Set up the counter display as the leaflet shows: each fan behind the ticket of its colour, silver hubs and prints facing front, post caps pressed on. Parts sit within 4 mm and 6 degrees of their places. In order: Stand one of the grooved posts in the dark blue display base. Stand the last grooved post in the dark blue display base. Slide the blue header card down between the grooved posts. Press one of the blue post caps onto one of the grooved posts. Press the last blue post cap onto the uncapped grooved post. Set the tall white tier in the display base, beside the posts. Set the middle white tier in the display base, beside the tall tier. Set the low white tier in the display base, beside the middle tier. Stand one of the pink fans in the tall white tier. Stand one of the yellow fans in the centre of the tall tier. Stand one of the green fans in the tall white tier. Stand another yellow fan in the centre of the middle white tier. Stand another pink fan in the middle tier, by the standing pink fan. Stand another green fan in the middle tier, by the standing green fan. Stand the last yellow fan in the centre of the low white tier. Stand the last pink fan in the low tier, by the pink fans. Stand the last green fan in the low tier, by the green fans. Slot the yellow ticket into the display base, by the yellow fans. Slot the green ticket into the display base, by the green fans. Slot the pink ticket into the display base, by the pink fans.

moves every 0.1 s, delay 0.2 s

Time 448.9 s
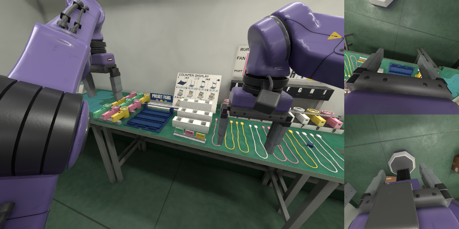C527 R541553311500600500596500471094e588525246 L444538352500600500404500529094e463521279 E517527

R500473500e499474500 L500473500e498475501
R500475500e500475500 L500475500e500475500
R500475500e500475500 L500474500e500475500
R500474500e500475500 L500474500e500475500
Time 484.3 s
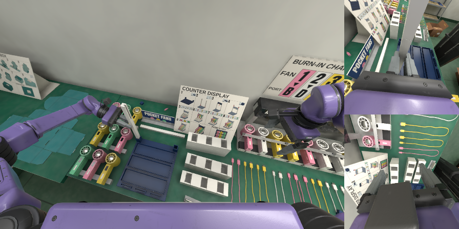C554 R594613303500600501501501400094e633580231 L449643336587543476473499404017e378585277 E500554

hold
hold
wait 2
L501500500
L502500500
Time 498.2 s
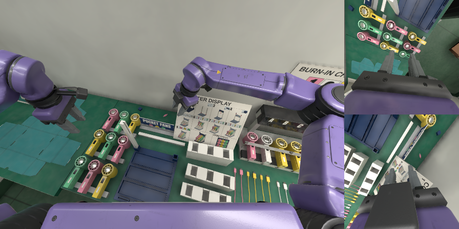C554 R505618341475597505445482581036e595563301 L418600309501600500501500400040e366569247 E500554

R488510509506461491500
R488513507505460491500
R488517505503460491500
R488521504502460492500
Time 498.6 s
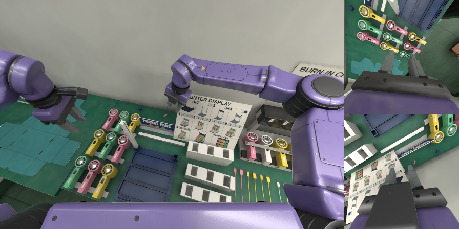C554 R500621345486599503409486539036e582559305 L418600309501600500501500400040e366569247 E500554

R488524502501460492500
R488527500500460492500
R489531497499460492500
R488535496499460493500
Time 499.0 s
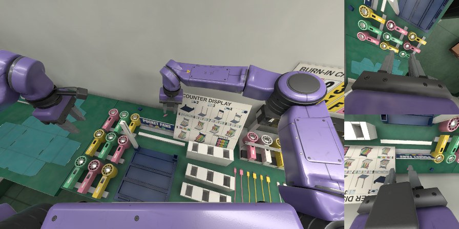C554 R496628346495600500400495497036e574559307 L418600309501600500501500400040e366569247 E500554

R488539494498460494500
R488543493497460494500
R489547491495460494500
R488552489494460494500
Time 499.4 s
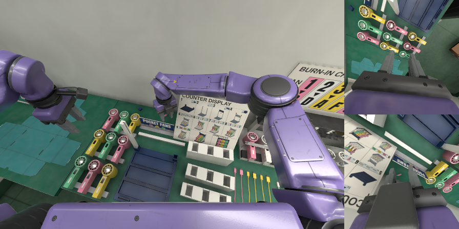C554 R492641344505600498414503450036e563563309 L418600309501600500501500400040e366569247 E500554

R488556487494460494500
R489559486494462494500
R491557487494468495500
R493551489495476497500
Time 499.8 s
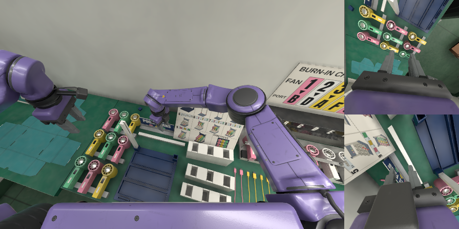C554 R488660340514599495448503415036e551572309 L418600309501600500501500400040e366569247 E500554

R496538494497485499500
R498525497
R500512499500498500500
hold
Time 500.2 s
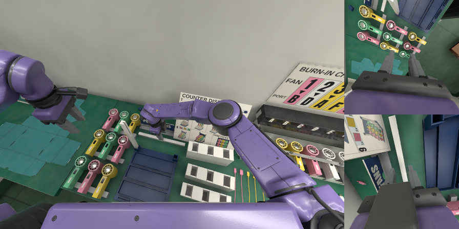C554 R485677337520598494474499403036e540584306 L418600309501600500501500400040e366569247 E500554

hold
hold
R500505500
R500510499501499501500
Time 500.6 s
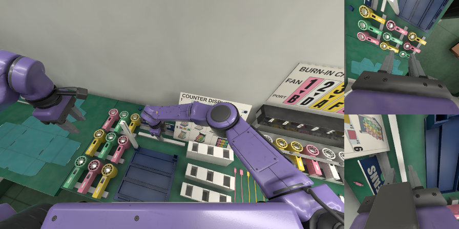C554 R485679337520598494474500403036e540585305 L418600309501600500501500400040e366569247 E500554

R500519499
R500524499
R500525499
R500520499
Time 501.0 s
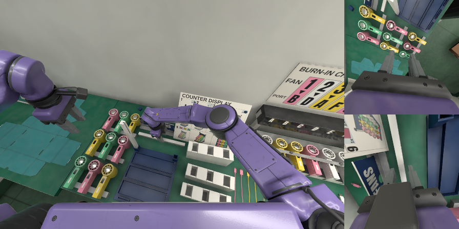C554 R485683337519598495475500403036e540587305 L418600309501600500501500400040e366569247 E500554

R500512500
hold
hold
hold
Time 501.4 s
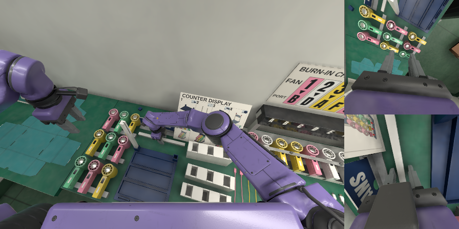C554 R485689336519598495475500403036e537593303 L418600309501600500501500400040e366569247 E500554

R500500500500500500464
hold
hold
hold
R500499500
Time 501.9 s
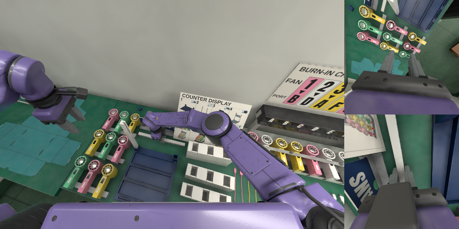C554 R485689337519598495475500403017e537593303 L418600309501600500501500400040e366569247 E500554

R500495500
R500490500
R501480501501500502500
R502471502501500505500
R506462505503500513500
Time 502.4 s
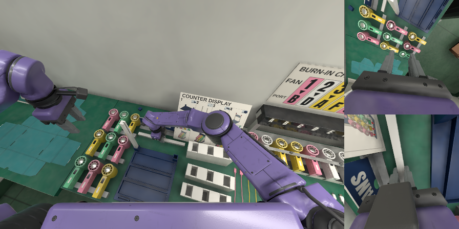C554 R485688337519598495475500403017e538592303 L418600309501600500501500400040e366569247 E500554

R509456506505500522500
R511452506508500531500
R512450502509500536500
R513451495509500539500
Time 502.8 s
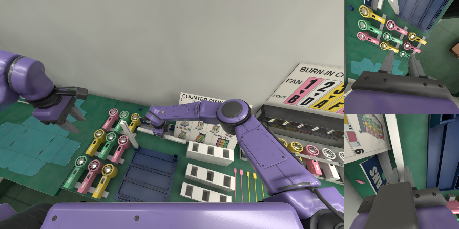C554 R487674338502600500475501403017e560580309 L418600309501600500501500400040e367569246 E500554

R513453489510500540500
R514456480510500540500
R515459474510500540500
R516462465509500540500
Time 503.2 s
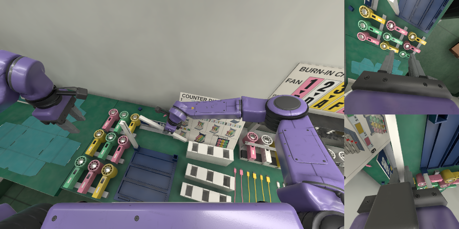C554 R491657336457589512475501403017e593580302 L417600309501600500501500400040e366569246 E500554

R516465459509500540500
R515471457509500536500
R513477458508500531500
R511483461507500527500e520483477
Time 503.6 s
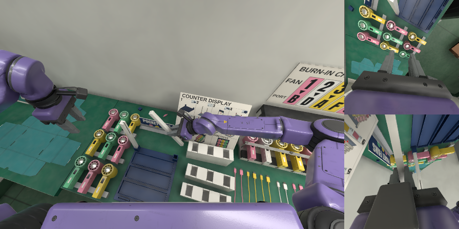C554 R497644324421558521475500403017e617587282 L417600309501600500501500400040e366569246 E500554

R510490465506500523500e510480490
R509498469504500519500
R506505478502500513500
R503509488
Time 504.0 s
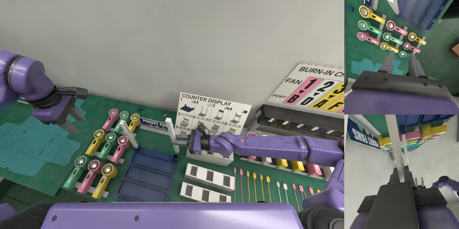C554 R501638311407528525474501403017e623582275 L418600309501600500501500400040e366569247 E500554

hold
hold
R500501500
hold
